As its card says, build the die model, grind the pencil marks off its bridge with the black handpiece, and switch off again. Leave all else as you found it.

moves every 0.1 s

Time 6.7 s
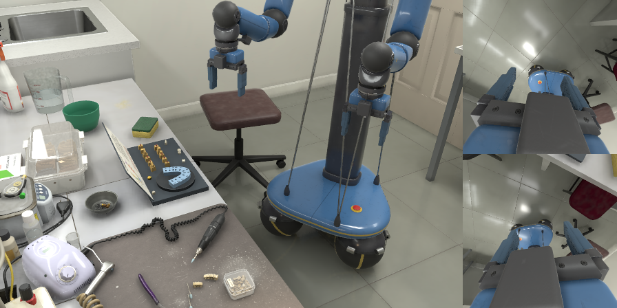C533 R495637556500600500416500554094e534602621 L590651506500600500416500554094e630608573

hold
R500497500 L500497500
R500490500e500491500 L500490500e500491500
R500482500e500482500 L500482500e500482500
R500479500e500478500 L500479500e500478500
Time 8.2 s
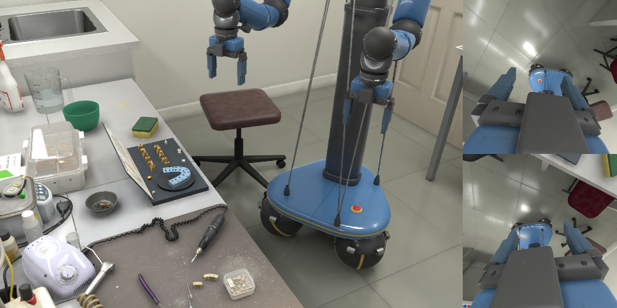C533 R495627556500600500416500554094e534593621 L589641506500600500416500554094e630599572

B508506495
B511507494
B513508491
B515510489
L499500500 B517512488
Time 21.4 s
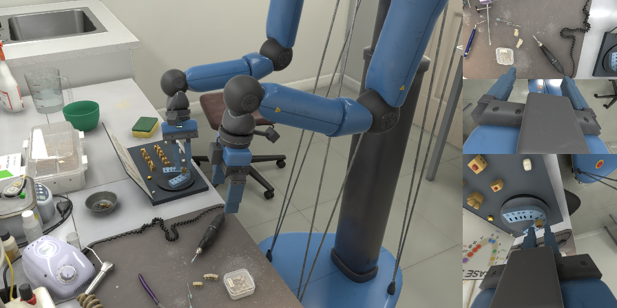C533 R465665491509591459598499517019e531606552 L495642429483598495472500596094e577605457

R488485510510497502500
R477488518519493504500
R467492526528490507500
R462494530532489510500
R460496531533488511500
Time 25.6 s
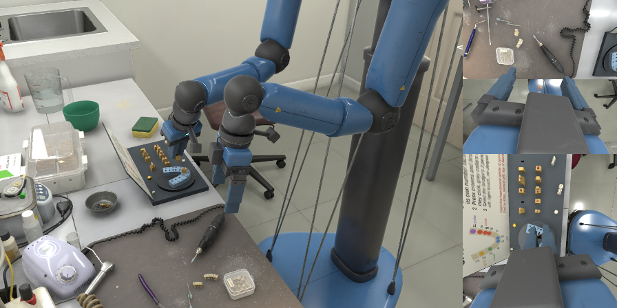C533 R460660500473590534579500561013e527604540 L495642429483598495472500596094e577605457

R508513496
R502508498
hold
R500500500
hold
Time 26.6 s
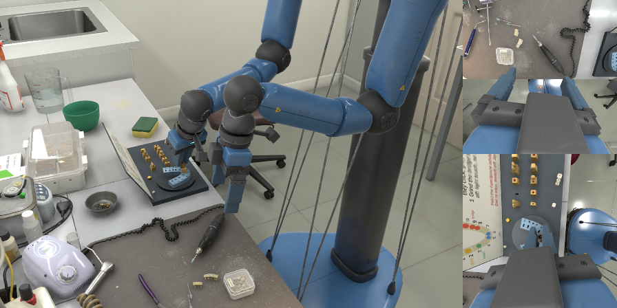C533 R462665498474591534580500560013e528604540 L495642429483598495472500596094e577605457

R502503500
R501503500
R500504500
R500505500
R500505501
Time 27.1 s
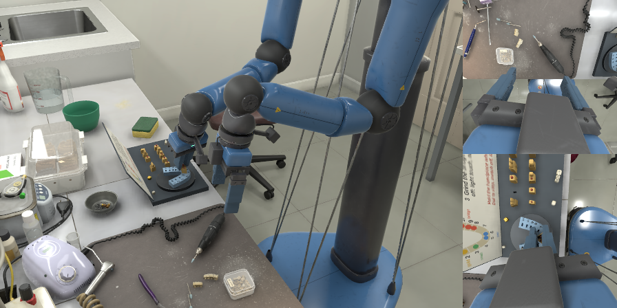C533 R463666498474591534580500560013e528603540 L495642429483598495472500596094e577605457

R501505501
hold
R501503501
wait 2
R501502501
R500500500500500499510
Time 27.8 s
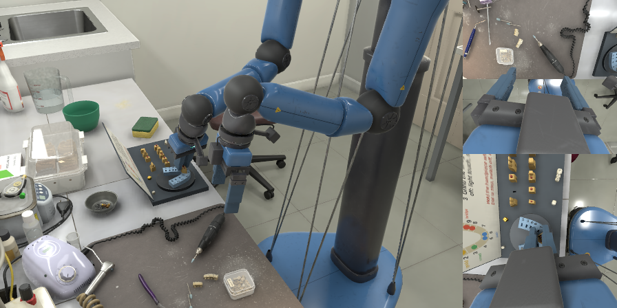C533 R463667498474591534580501560013e528603540 L495642429483598495472500596094e577605457

R500500500500500499506
R500500500500500500500
hold
hold
hold
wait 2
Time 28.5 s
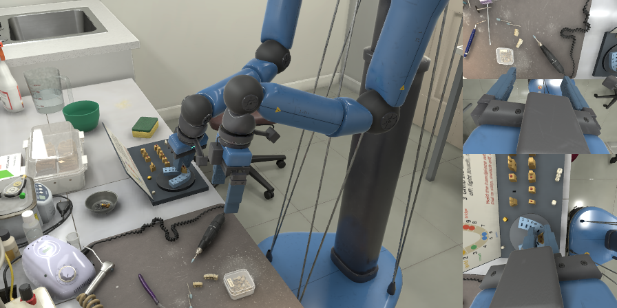C533 R463668498475591534580500560019e528603540 L495642429483598495472500596094e577605457

R500495500
R500491501
R497488504500501500500
R490487508500502500500
R478490519500504500500
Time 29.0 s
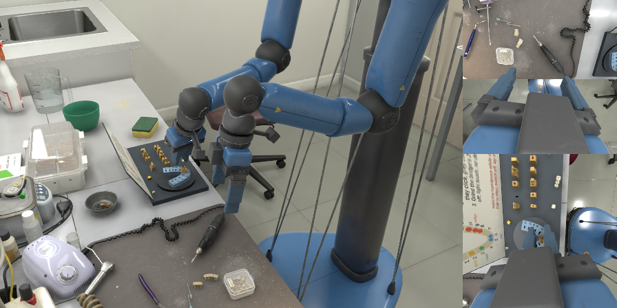C533 R461663500475591534581500558019e527604540 L495642429483598495472500596094e577605457

R466493529500506500500
R459497534500507500500
R457500536500507500500
R460502535501506500500
R464504531501506500500
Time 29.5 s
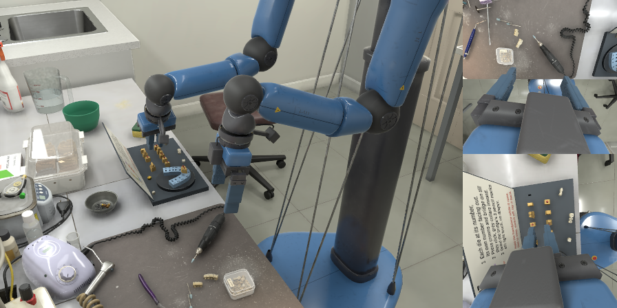C533 R440662518480591537588500548019e518601541 L495642429483598495472500596094e577605457

R474509522500505501500
R485513513
R493511506500501500500
R498507502
hold
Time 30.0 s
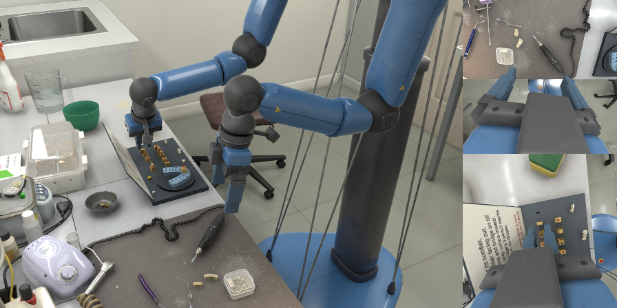C533 R431667525482591538590500543019e511599541 L495642429483598495472500596094e577605457

hold
hold
hold
R500504500
R500508500
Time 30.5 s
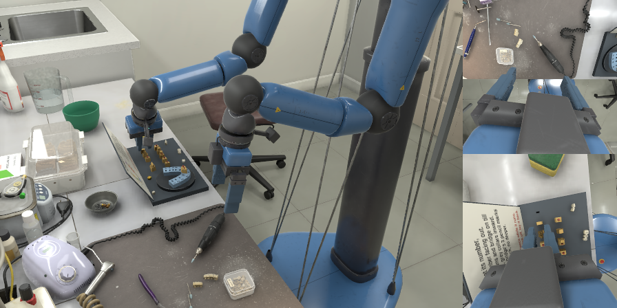C533 R431668525482591538590500544019e511599540 L495642429483598495472500596094e577605457

R500511500
R500512500
R500509500
R500505500
hold
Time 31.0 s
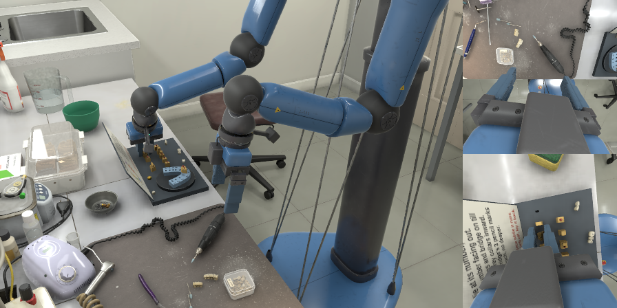C533 R431673525482591538590500543019e510598540 L495642429483598495472500596094e577605457

hold
R500500500500500500490
hold
hold
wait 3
R501499500500500500495
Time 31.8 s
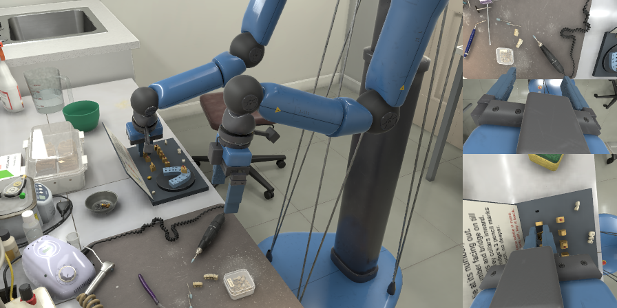C533 R431673525482591538590500543013e510598540 L495642429483598495472500596094e577605457

hold
hold
hold
R500494500
R500487500
R501480500
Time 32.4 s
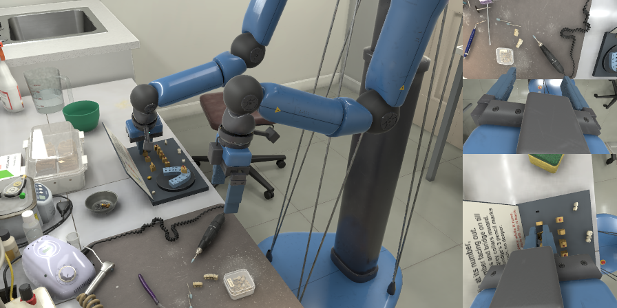C533 R431670525482591538590500543013e510599540 L495642429483598495472500596094e577605457

R502476499500499500500
R506476494500494500500
R512478487501487500500
R521485478501478500500
R529491470500470500500
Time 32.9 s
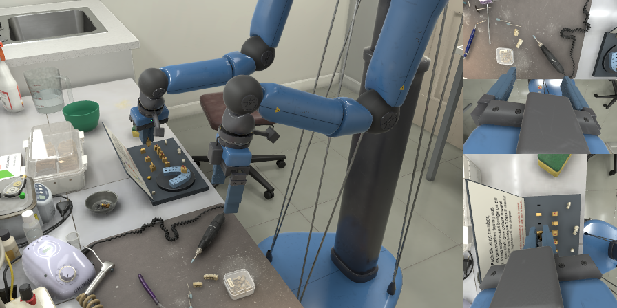C533 R437659519474591534580500561013e519602543 L495642429483598495472500596094e577605457

R534496466500466500500
R535500466500465500500
R532503468500467500500
R528506471500471500500
R521512478499479499500
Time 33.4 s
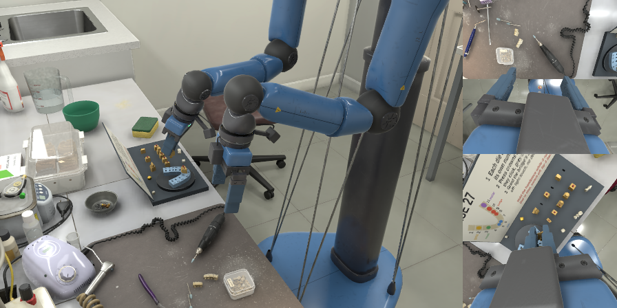C533 R455659501459590513529499596013e535606550 L495642429483598495472500596094e577605457

R513515487499487499500
R506513494500493500500
R502508498
hold
hold
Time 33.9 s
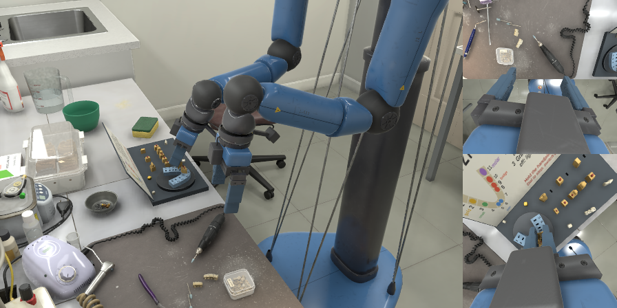C533 R458664497458590507516500599013e537606552 L495642429483598495472500596094e577605457

R500500500
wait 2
R500500500499500500500
R501501500
R502501500499500500500
R502501500
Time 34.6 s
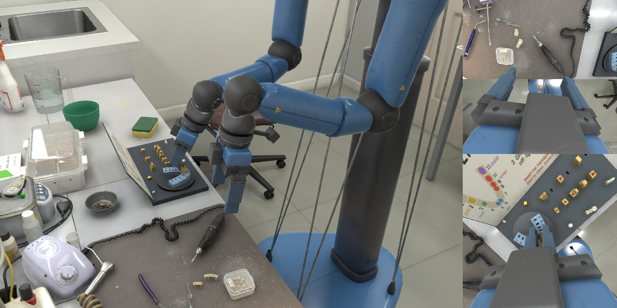C533 R459665497458591506516501599013e538606553 L495642429483598495472500596094e577605457

R502503501
R501504501
R500504500
R500505500
R501505500
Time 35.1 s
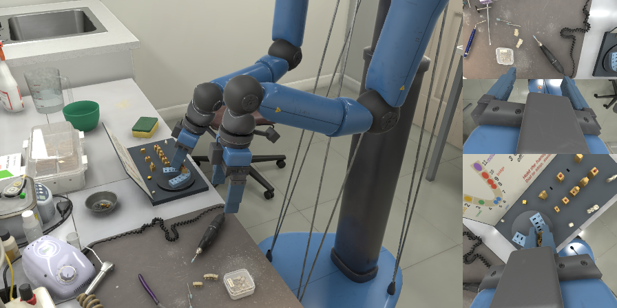C533 R459667497458590506517501599013e538606553 L495642429483598495472500596094e577605457

R501505501
hold
R501503501
R501502501500501500500
hold
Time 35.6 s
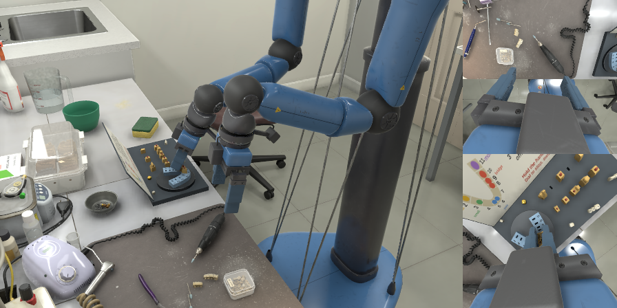C533 R459668498457590506517502599013e538606553 L495642429483598495472500596094e577605457

hold
R500501500
R500501500500500500510
R500500500500500500506
hold
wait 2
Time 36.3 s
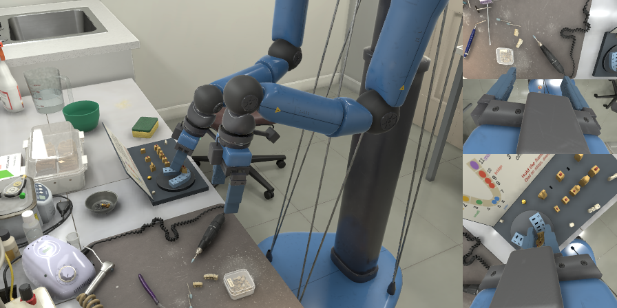C533 R459668498458590506517501598021e538606553 L495642429483598495472500596094e577605457

hold
hold
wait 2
R500495500
R500490500
R497487502500504500500
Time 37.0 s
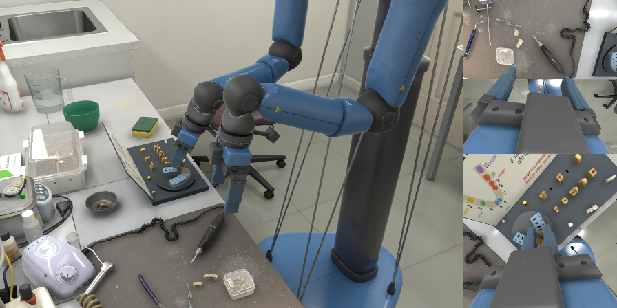C533 R459665498458590506518501598019e538606553 L495642429483598495472500596094e577605457

R493486504500510500500
R485490507500520500500
R478495511500529500500
R475498513501534499500
R474499513501535499500
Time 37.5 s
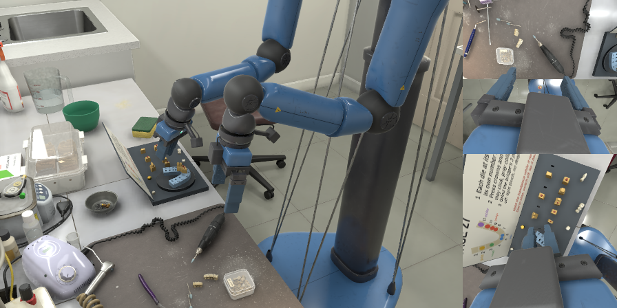C533 R449661503466591526562501579019e528604544 L495642429483598495472500596094e577605457

R476500512500534500500
R479503511500531500500
R485509508500523500500
R491513505500514500500
R496511502500507500500
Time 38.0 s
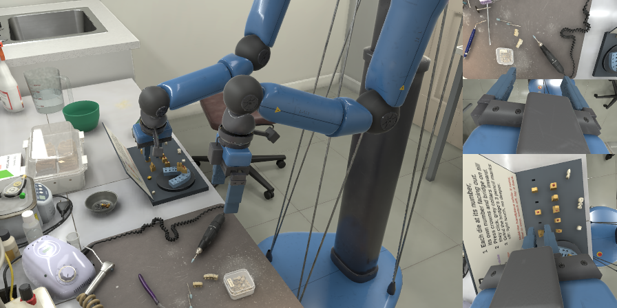C533 R440665507481591538589500546019e513599535 L495642429483598495472500596094e577605457

R498507501
R500503500500500500500
R500501500
hold
hold
R500504500
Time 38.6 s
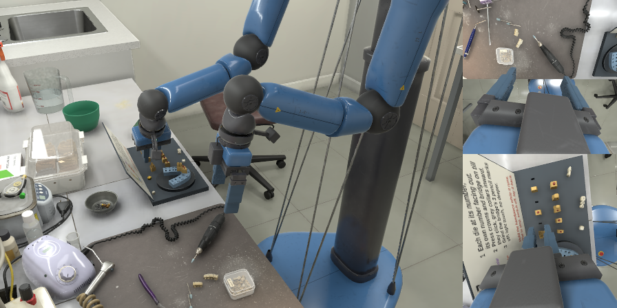C533 R440667508482591538590500544019e512598534 L495642429483598495472500596094e577605457

R501508500
R501511499
R500512499
R500509500
R500505500
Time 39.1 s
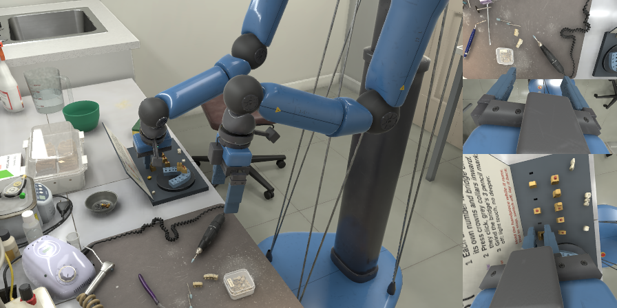C533 R440672507482591538590500544019e511597533 L495642429483598495472500596094e577605457

hold
hold
R500500500500500500490
hold
hold
hold
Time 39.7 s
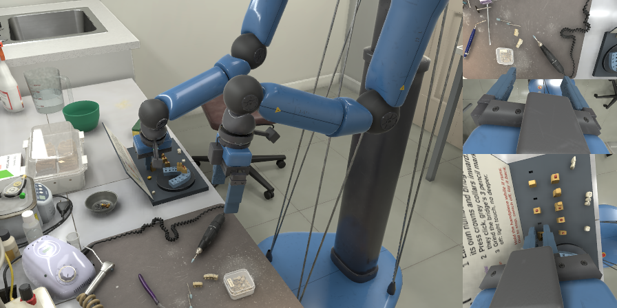C533 R440673507482591538590500544014e510597532 L495642429483598495472500596094e577605457

R500499500
hold
hold
R500500500500500500495
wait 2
R499493500
R499486500
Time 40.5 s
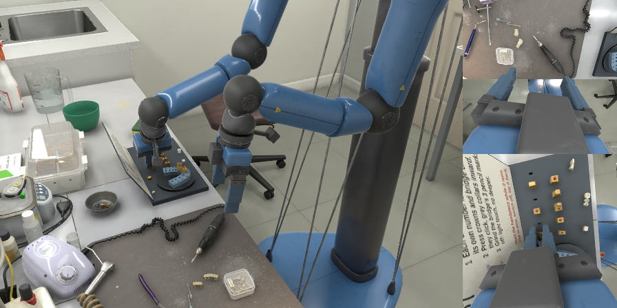C533 R440671507482591538590499544013e511597533 L495642429483598495472500596094e577605457

R500480500
R501477500
R502476499500496500500
R503478497500490500500
R506485495500481500500
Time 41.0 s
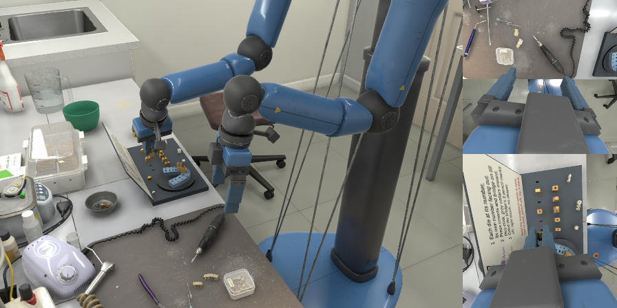C533 R440660507479591536586500550013e515599535 L495642429483598495472500596094e577605457

R509492492501472500500
R512497490501465500500
R513499488500460500500
R514500486499457500500
R515500486500456500500
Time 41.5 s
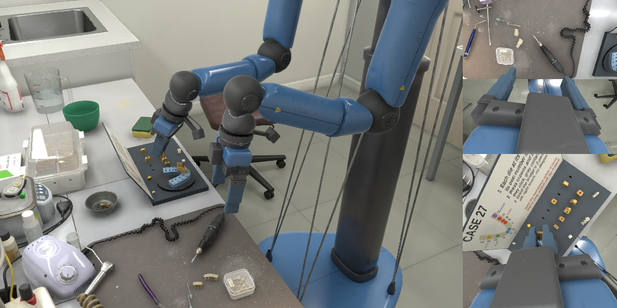C533 R447658501460591515535500594013e529605546 L495642429483598495472500596094e577605457

R516500486500456500500
R516500485500455500500
R517501486500456500500
R518501486500457500500
R517500487500460500500
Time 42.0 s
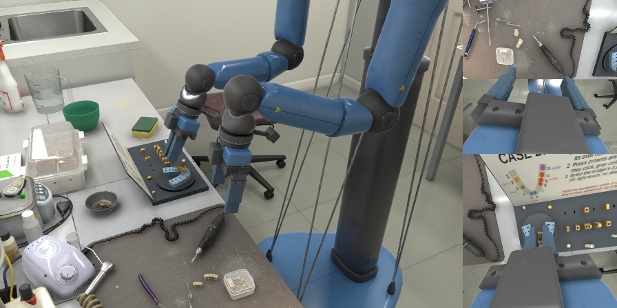C533 R457658492464590478447500585013e540606555 L495642429483598495472500596094e577605457

R515500489501464500500
R513503491501470500500
R510506493500476499500
R508511496500483499500
R505514497500489500500
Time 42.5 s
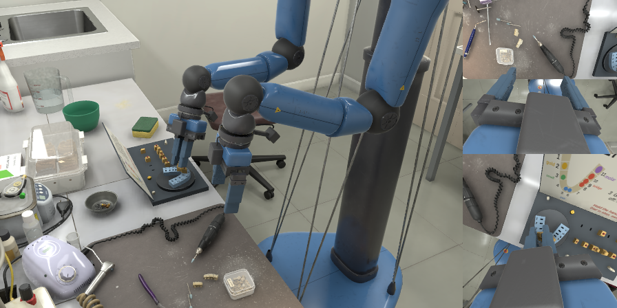C533 R462661488477591465416500554013e540606556 L495642429483598495472500596094e577605457

R503512498500494500500
R501507500500497500500
hold
hold
hold
R501500501
